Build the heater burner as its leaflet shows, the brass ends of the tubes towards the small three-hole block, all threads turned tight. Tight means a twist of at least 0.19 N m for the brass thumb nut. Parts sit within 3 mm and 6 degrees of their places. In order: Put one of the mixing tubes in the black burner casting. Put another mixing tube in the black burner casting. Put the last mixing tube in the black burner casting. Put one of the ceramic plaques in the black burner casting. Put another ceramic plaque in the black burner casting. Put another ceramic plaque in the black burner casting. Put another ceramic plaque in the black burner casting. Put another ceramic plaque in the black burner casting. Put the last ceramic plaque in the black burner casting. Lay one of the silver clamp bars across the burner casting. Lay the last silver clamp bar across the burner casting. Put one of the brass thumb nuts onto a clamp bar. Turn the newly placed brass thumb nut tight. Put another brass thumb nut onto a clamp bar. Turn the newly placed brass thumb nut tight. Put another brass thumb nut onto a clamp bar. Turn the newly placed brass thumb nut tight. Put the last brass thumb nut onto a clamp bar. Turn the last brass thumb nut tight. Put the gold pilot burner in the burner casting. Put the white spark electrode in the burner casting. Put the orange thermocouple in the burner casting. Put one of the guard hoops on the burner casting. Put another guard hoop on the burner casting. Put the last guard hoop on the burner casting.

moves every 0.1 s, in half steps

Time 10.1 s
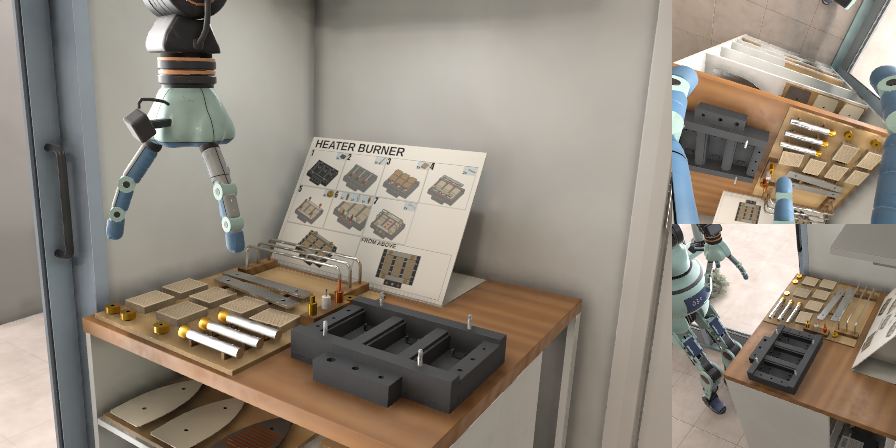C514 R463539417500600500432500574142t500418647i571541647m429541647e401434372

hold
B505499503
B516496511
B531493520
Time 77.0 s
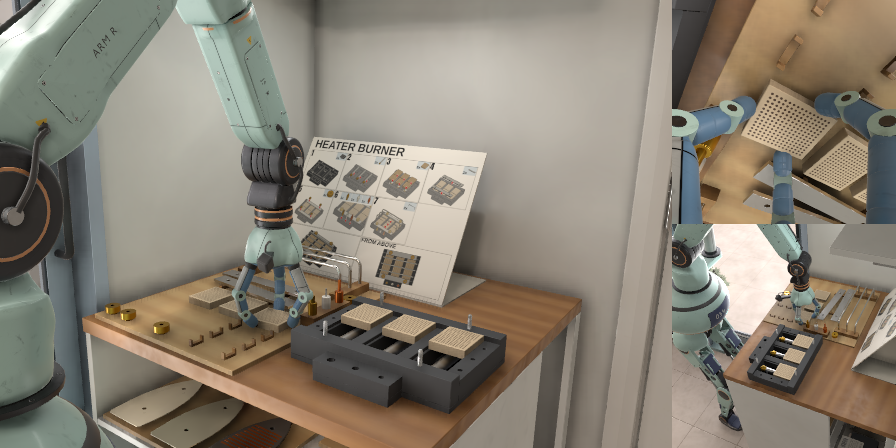C514 R478592485500600500416500554057t500466646i533518646m466518646e454459440

Rt500505499
R500496500
R502472497500502500500
R508446493500510500500i487497497m513496497
R523434480500528500500
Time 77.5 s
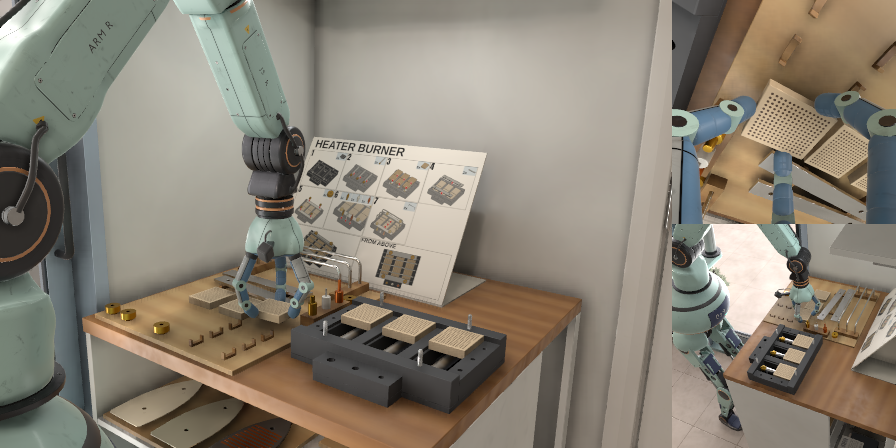C514 R479586485501600500418500557057t500466646i533518646m467518646e452456437

R540434465500544500500
R553452455499560502500
R561472449499570502500
R565486447500574500500t500504499m513497497
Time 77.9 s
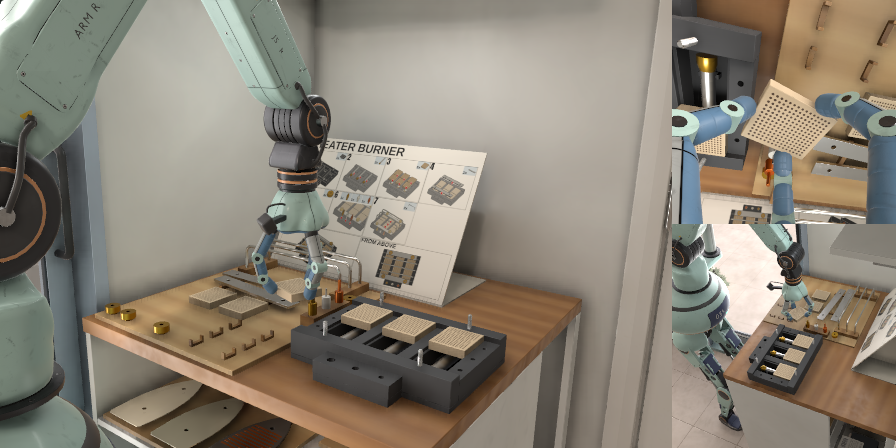C514 R490576476500600500448500585057t500466646i532519646m466518646e453450427

R565488447498574499500
R565490447498572499500
R565492447498574499500i487497497m513497497
R563494446498574499500
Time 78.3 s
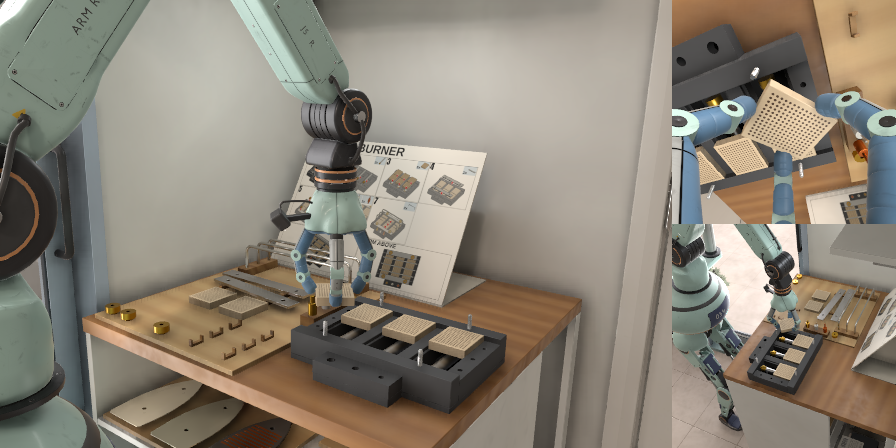C514 R504574464500600500502500600057t500466646i532519646m467518646e458450422

R563496446498574499500m513498497
R561508449498570499500t500503499
R556524455498562499500i487498497
R536538470500540500500
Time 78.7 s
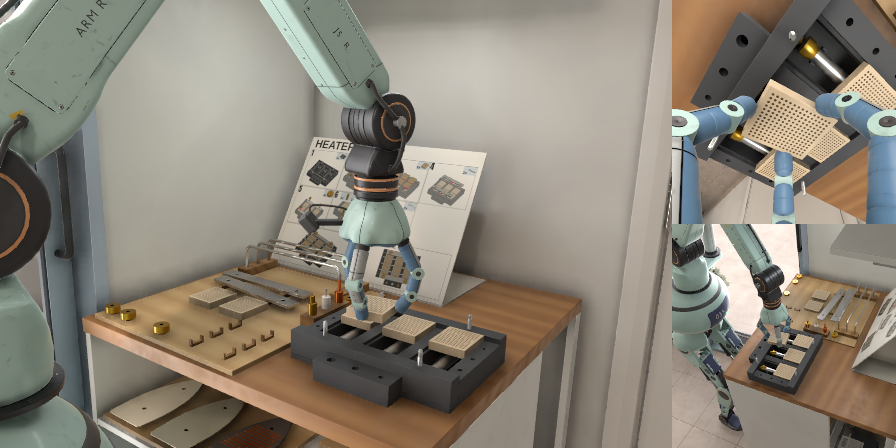C514 R517576453500600499551501586057t500466646i532519646m467519646e465452419

R518542484501522498500
R507528495500508497500
hold
hold
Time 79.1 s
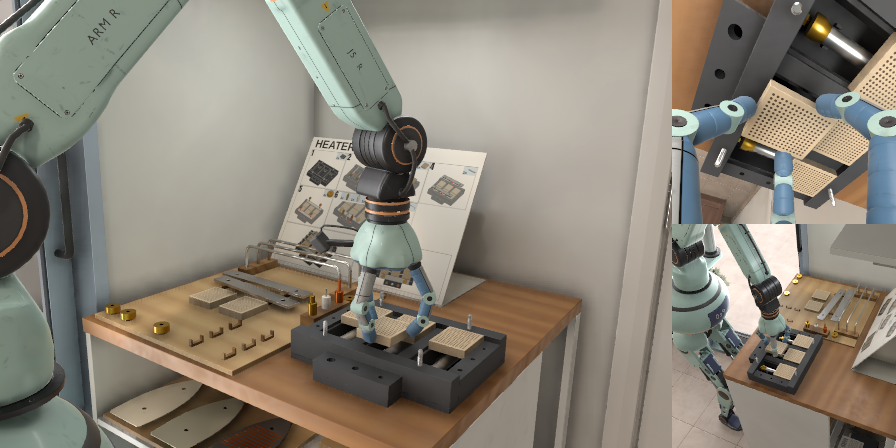C514 R519582451501600499560500580057t500466646i532519646m467519646e469455420

Rt500502500
hold
R500504500498500503500
R500506500495498503500
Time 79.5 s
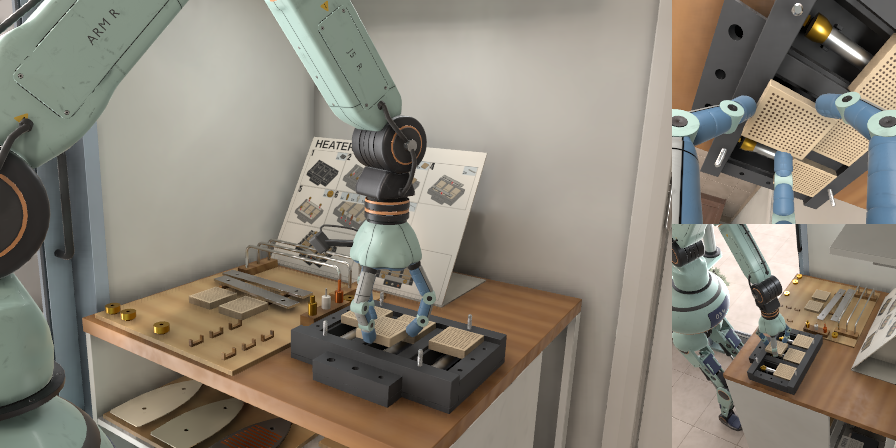C514 R519582450500600498560501580058t500466646i532519646m467519646e469455420

R502508501493498505500
R500508503493500505500
R502508501493500505500
R502508501493498505500
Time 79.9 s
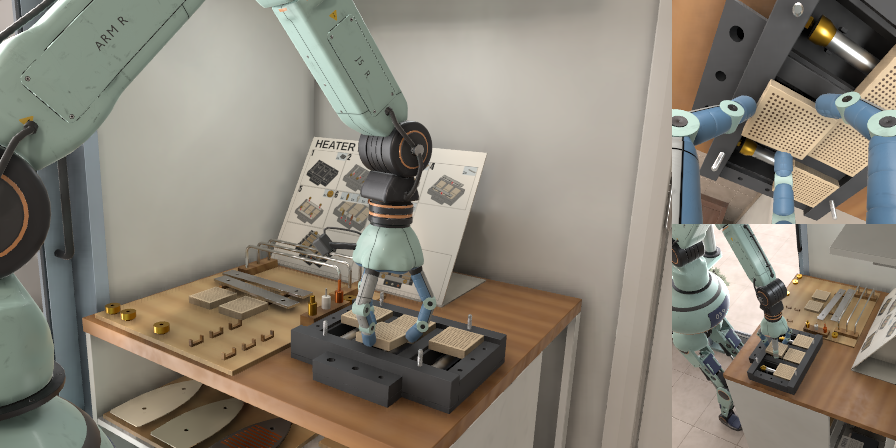C514 R519584451496600493559507581058t500466646i532519646m467519646e471458422

R502506504
R503506505
R503508502
R500508500501500498500t500501500i490498498m510498498
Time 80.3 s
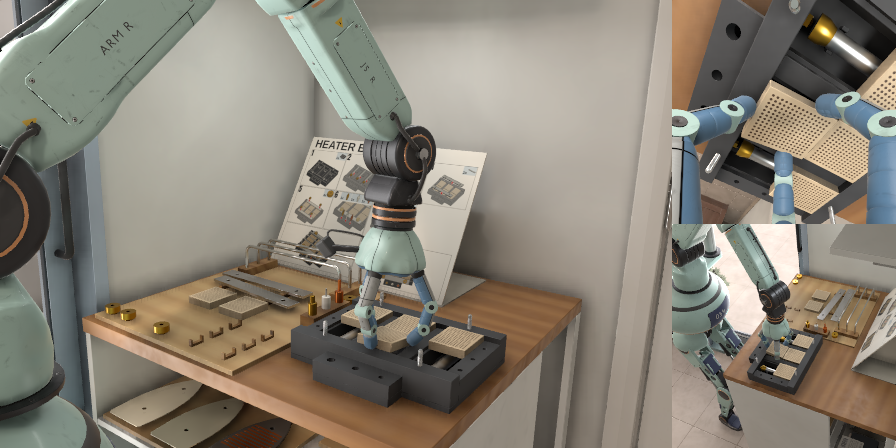C514 R520585451495600492558510581058t500466646i532519646m467519646e473460424

Ri497499500m504499500
R500504500t500499500i501501500m499501500
Rt500496500i503502500m497502500
Rt500495501i503502500m497502500
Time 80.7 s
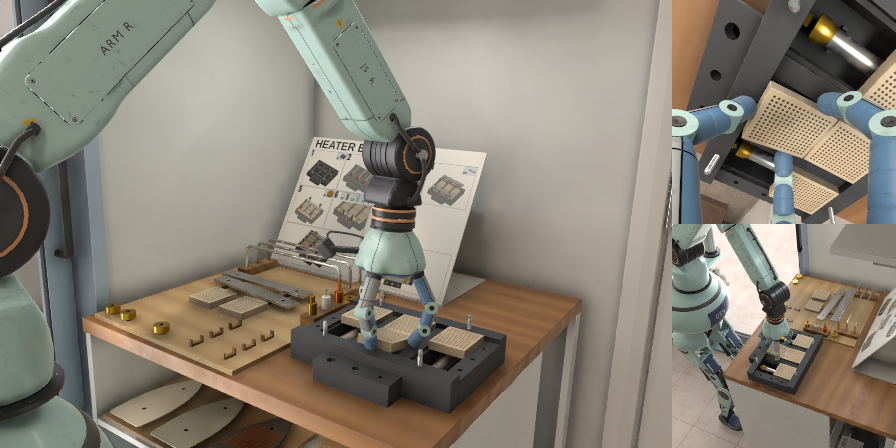C514 R520585451496600492558509581061t500465646i534520647m465520647e473460424

Rt500495501
Rm500500499
Rt500495501m501500500
Rt500495501
Rt500495501
Rt500495501
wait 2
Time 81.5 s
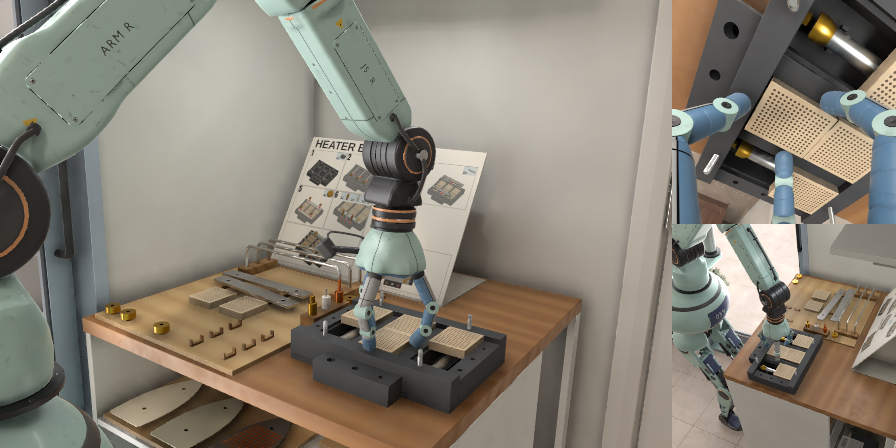C514 R520585451496600492558509581066t500461646i536521647m464521647e473460424

R493478505
R484456513t500493501i501500500m499500500
R462452531503500500500t500497500m499501500
R440462550503500500500t500499500
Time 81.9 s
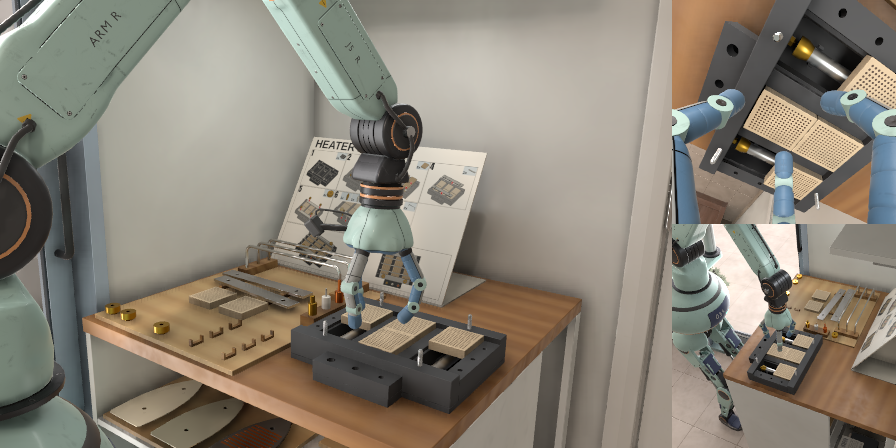C514 R514577456496600493558508581070t500455647i537521647m464521647e467455423

R429480561503502500500
R425496563503502500500t500501500
R421504565m499500500
R419506566503500500500
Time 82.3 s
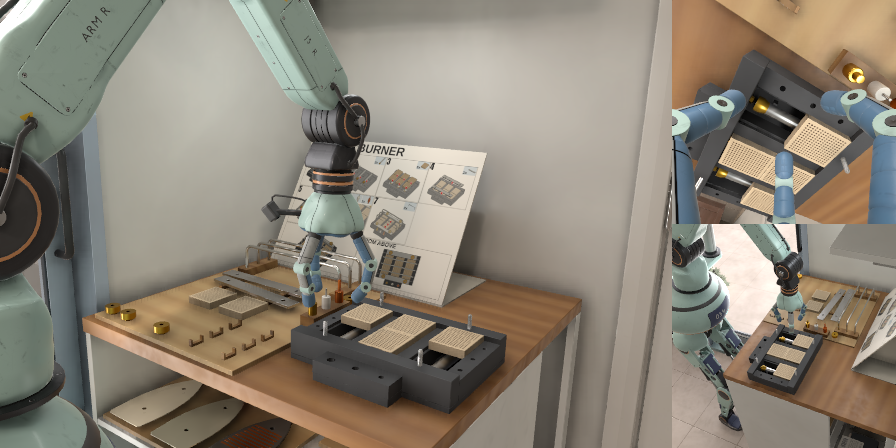C514 R498576470497600494559506580070t500456647i537521647m463521647e459453427

R418506565504500498500
R418506565
R421506565503502500500
R421506565503502500500
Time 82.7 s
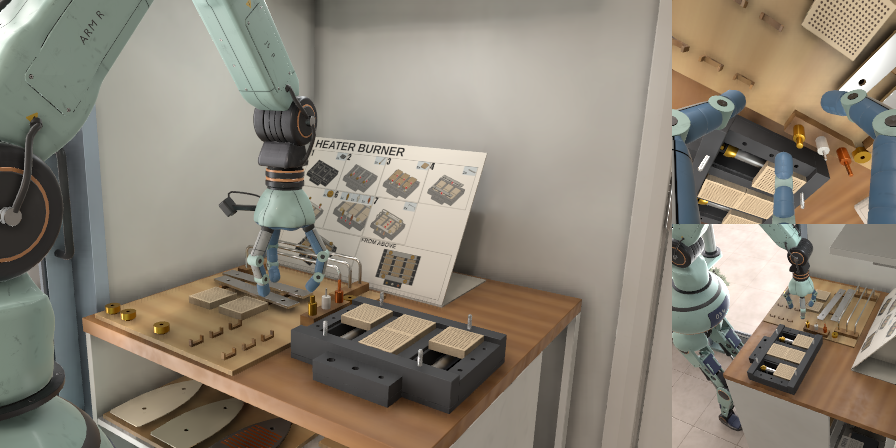C514 R480578485499600496560504580070t500456647i537521647m463521647e451453433

R421506565
R421508565504500501500
R422508563
R421508565503500500500
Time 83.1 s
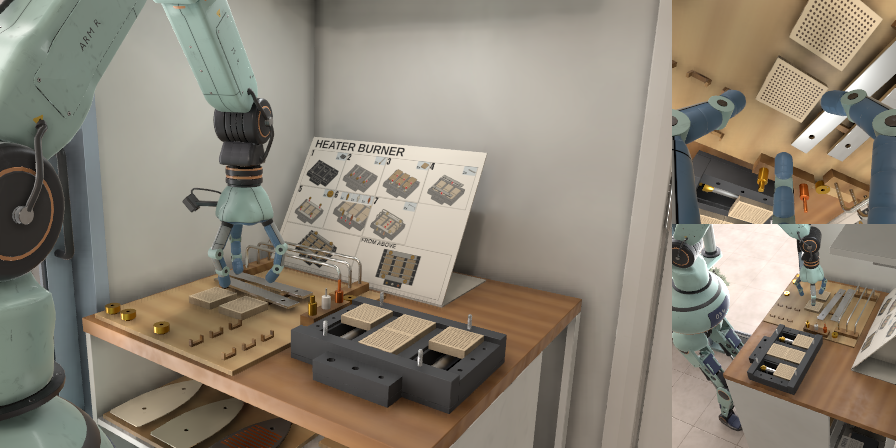C514 R463579499499600498560502580070t500456647i537521647m463521647e445456440

R426510561504500498500
R434516555
R451524540
R467530525
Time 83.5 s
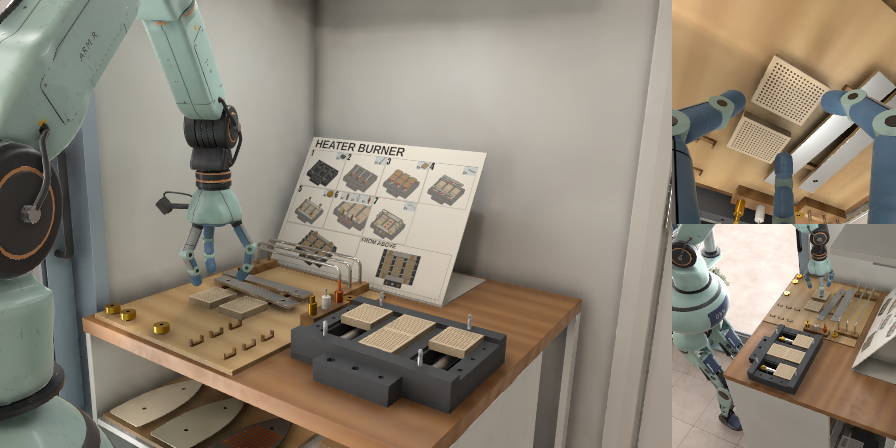C514 R450583510500600499560501580070t500456647i537521647m463521647e439460447

R486520512
hold
R500500500
hold
R500502500
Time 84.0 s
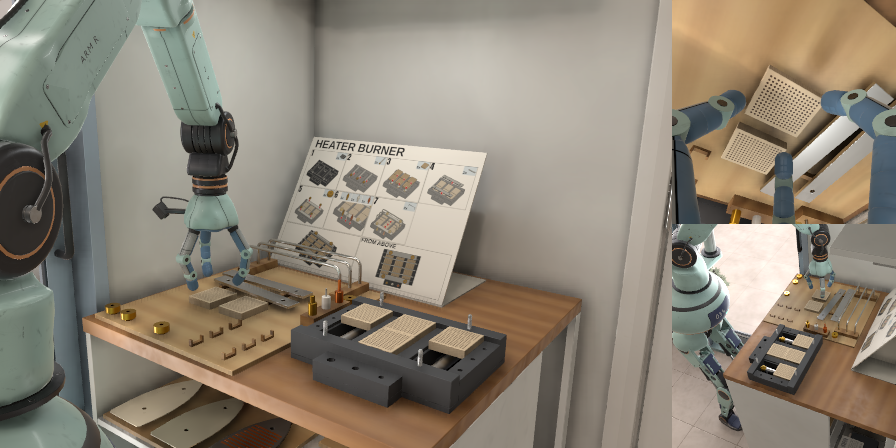C514 R449585511500600499560500580070t500456647i537521647m463521647e438462449

R500514500500502500500
R498528499
R498534499
R500532500503500500500
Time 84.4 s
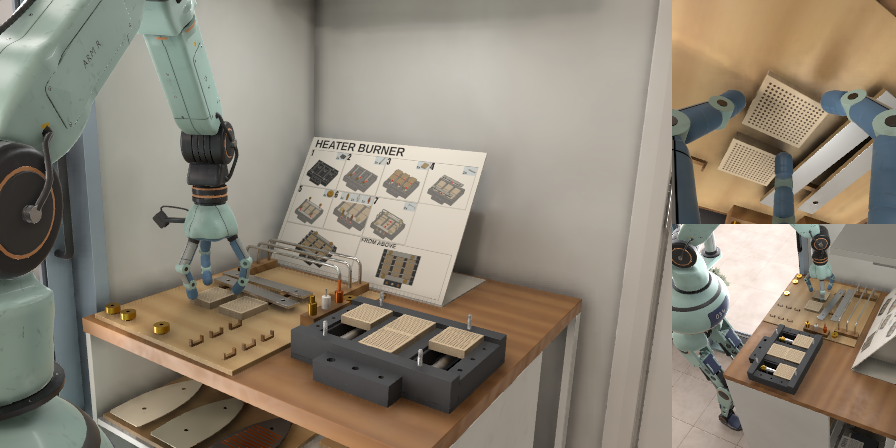C514 R448590511500600499561501579070t500456647i537521647m463521647e438465451

R500518500
R500506500500500500500
hold
Rt500505500i496497500m504498500
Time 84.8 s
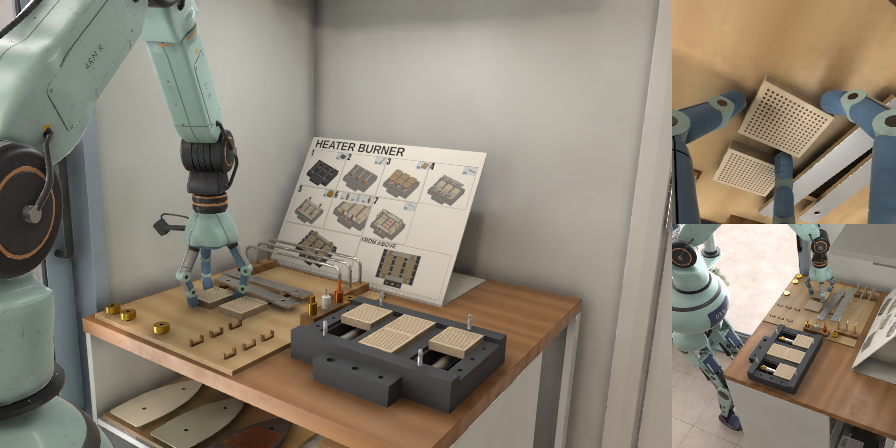C514 R449593511500600500561500579070t500456647i537521647m463521647e439466452

hold
Rt500505500i495497500m504498500
Rt500505500i496498500m504498500
Rt500504499i495498499m504498499
Rt500507498i491495498m509495498
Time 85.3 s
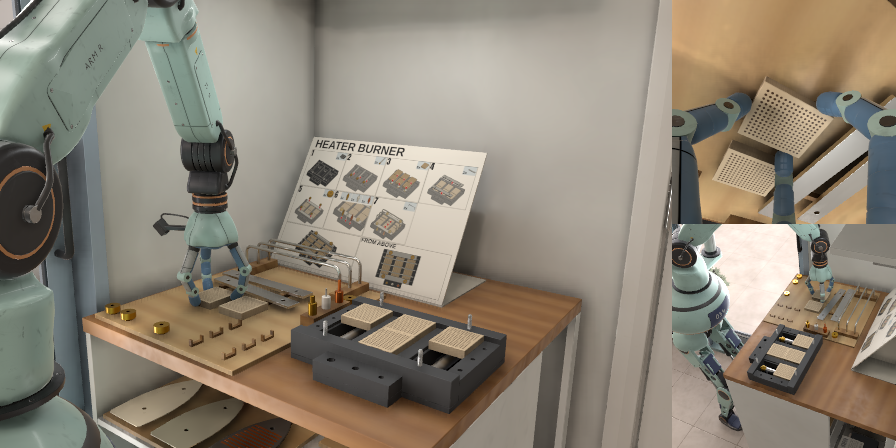C514 R449592511500600500561500579062t500462647i534519647m466520647e439466452

Rt500508497i488493496m512493496
Rt500508498
Ri488495496m512495497
Rt500505499m512497498
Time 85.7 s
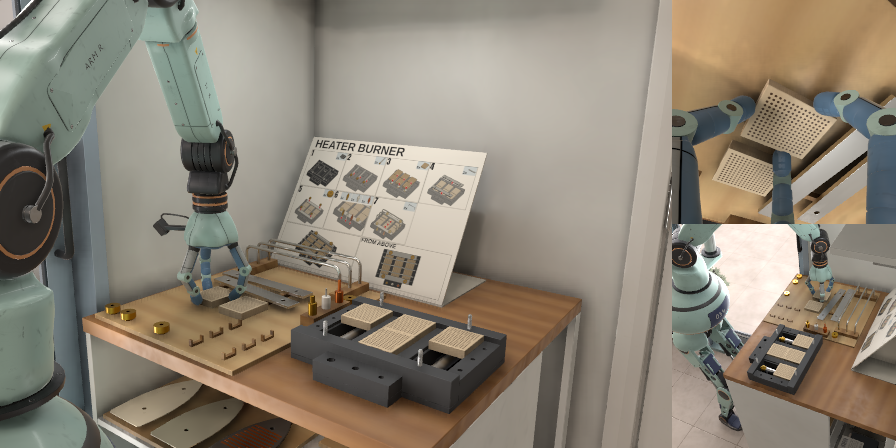C514 R449592511500600500561500579057t500465646i533517646m467517646e439466452

Ri487496497m512498498
R500496500t500504499
R500474500500502500500i487496497
R502450497500504500500
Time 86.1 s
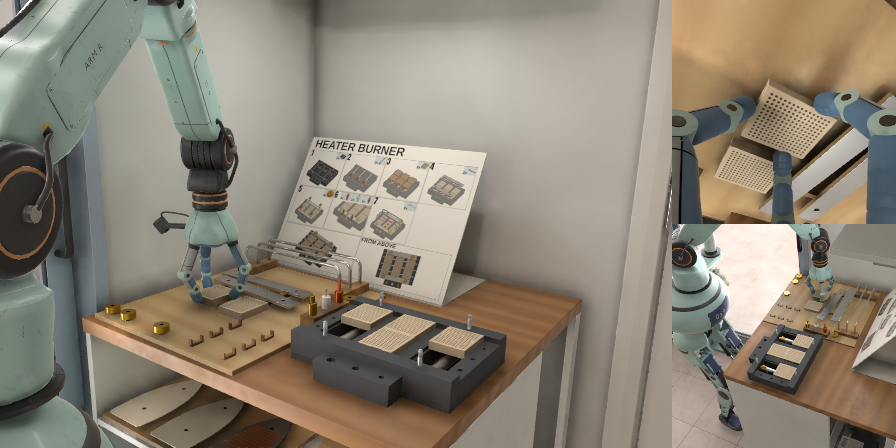C514 R449590511500600500561500579057t500465646i533517646m467517646e438465451

R513430490500512500500i487497497m513498497
R526424480500524500500
R542438467500544500500
R556460455499558502500m513498497
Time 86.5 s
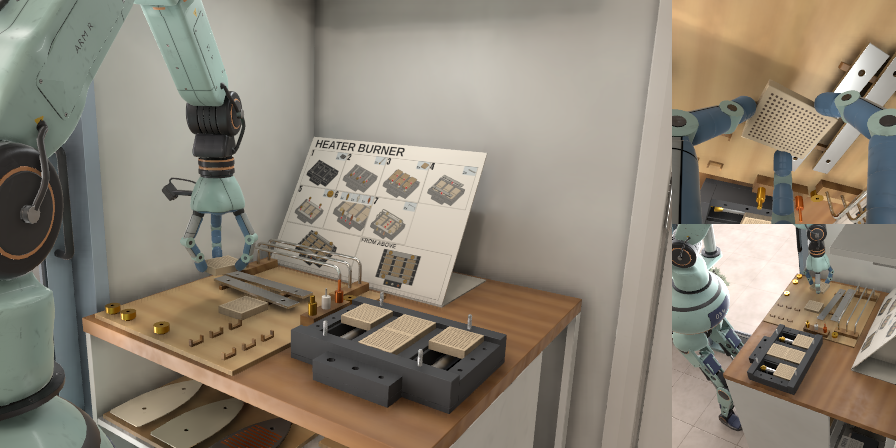C514 R454576506500600501575499566057t500466646i533518646m467518646e439456442

R568482449499566502500
R571496446498570499500t500503499i487497497m513499497
R571502446498572499500
R571502446498572499500
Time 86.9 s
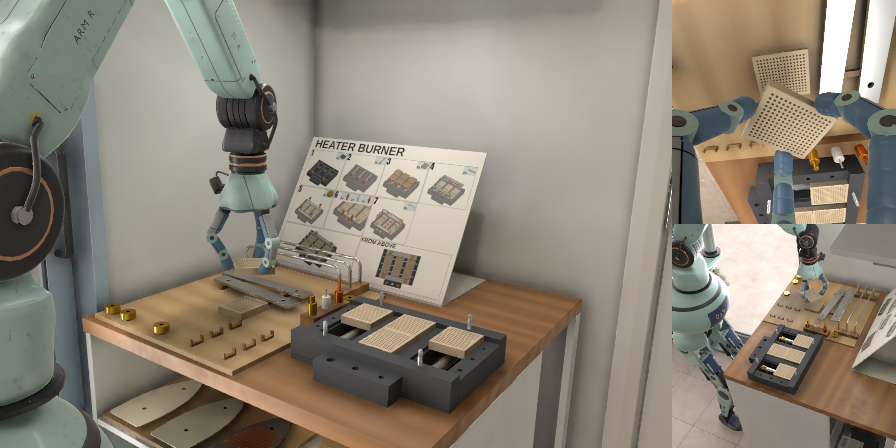C514 R469573495500600500598500519057t500466645i533518646m467518646e445452435

R569504448498570499500i487498497
R568504447500570500500t500502500
R568504447500570500500
R571502446498572499500
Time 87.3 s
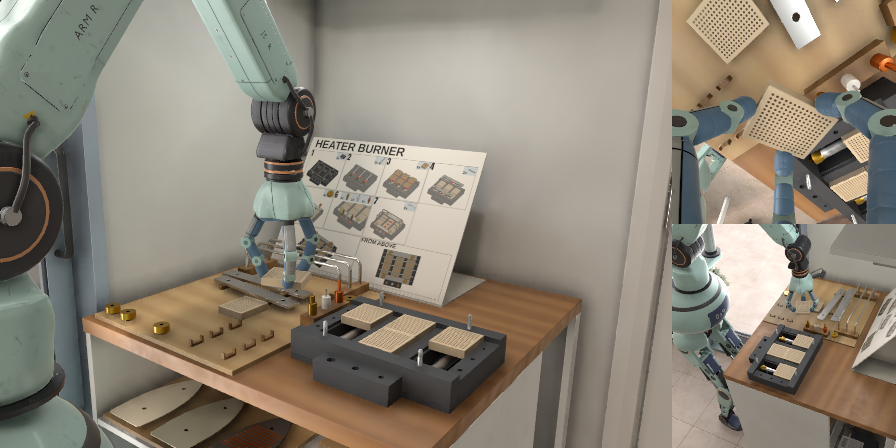C514 R484574483500600500594500466057t500466646i533518646m467519646e451451430

R572502445498572499500
R571502446498572499500m513499497
R569504448498570499500i486498497
R571504446498570499500t500501500
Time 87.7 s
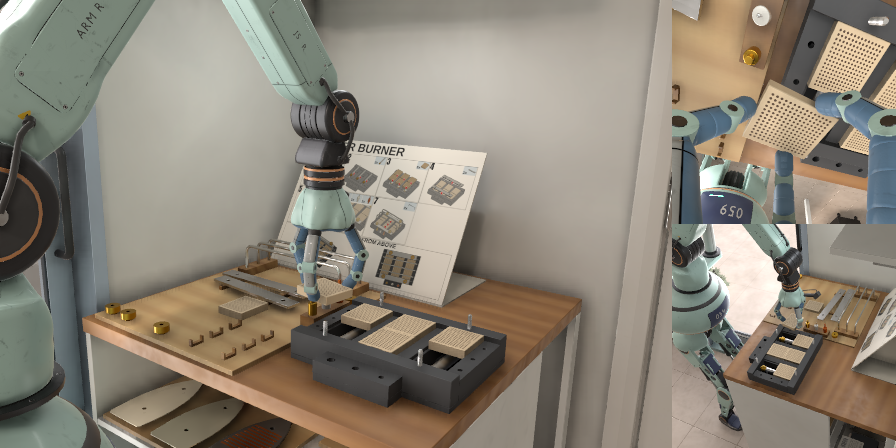C514 R500575471500600500562500422057t500466646i533518646m468519646e457451425

R568504447498570499500
R568502447498570499500
R569502448498570499500
R571504446498572499500i486498497
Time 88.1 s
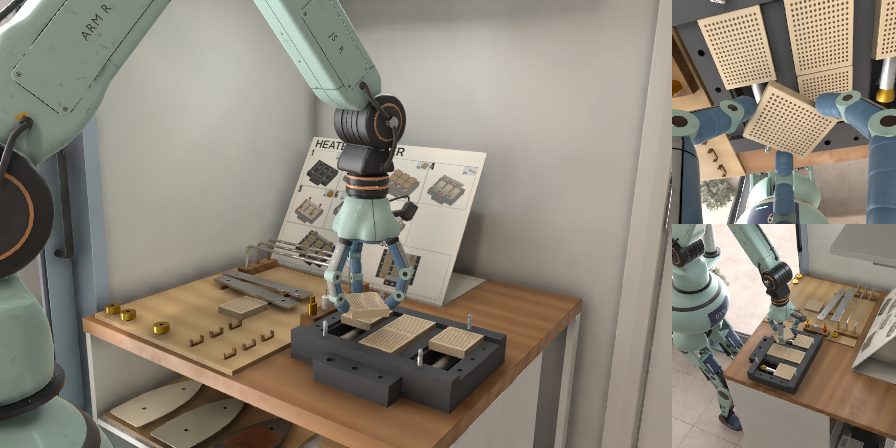C514 R515575459499600499514499401057t500466646i533518646m467519646e464453421

R571504446498570499500
R569504448498570499500
R568508449500568497500
R560514453500560497500
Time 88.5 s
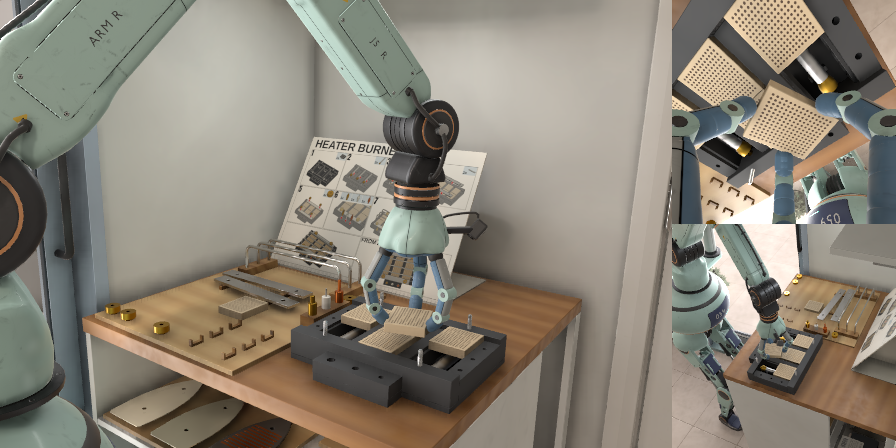C514 R530577447499600499462499408057t500466646i533519646m467519646e472456418

R543522465498544499500
R527528478500528500500
R516520490500516500500
hold
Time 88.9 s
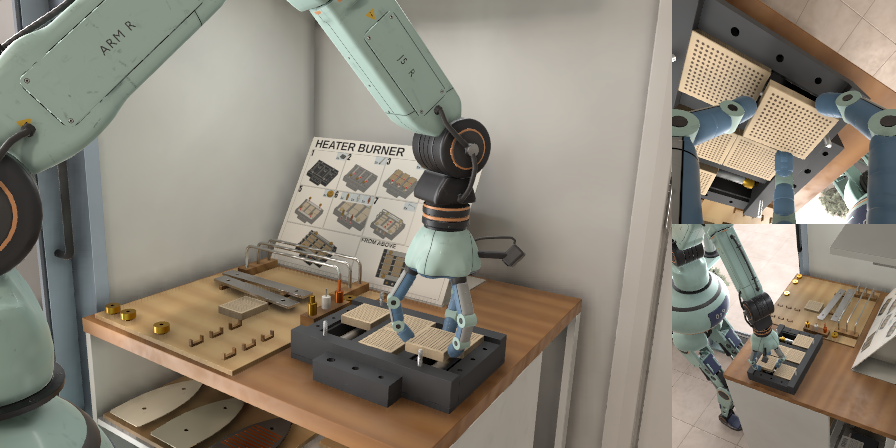C514 R537582442499600500440499420057t500466646i533519646m467519646e478460416

R500500500500500497500
R497500500
hold
hold
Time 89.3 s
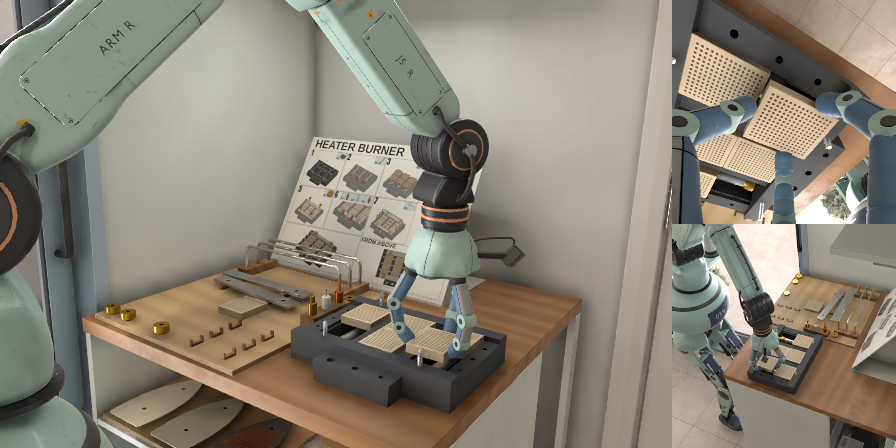C514 R537582442500600499440500420057t500466646i533519646m467519646e478460416

R500502500501500498500
R500504500504500498500
R500504500505500497500
R498506499507500495500
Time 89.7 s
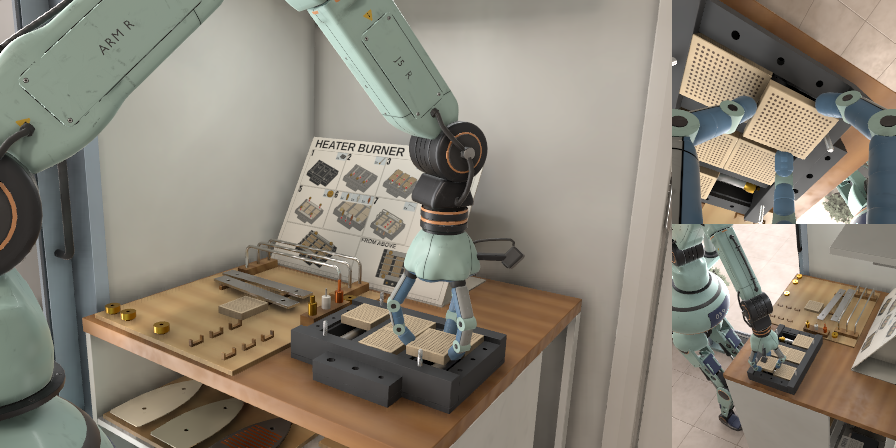C514 R537582442502600502440502420057t500466646i533519646m467519646e478460416

R498506499507502495500
R501504498505502497500
R500506500505500497500
R498506499505500497500
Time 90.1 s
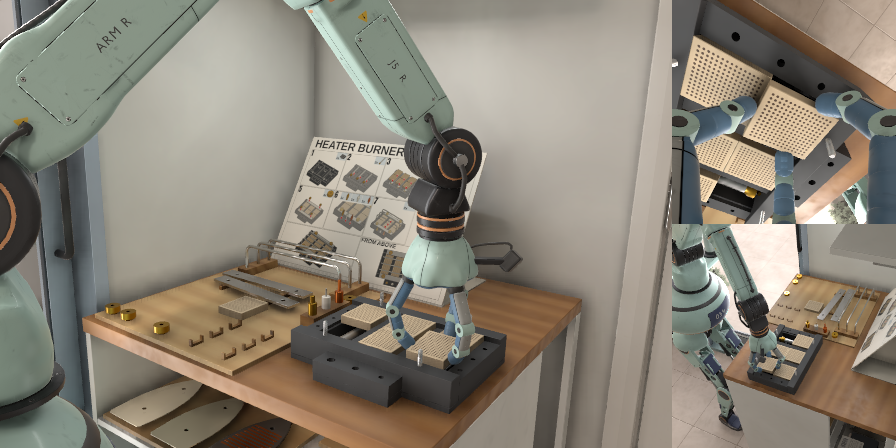C514 R537584442505600506439508421057t500466646i533519646m467519646e477459415

R497506498504500498500
R497506495
R497506498
R500508500499500502500i490498498m509498498
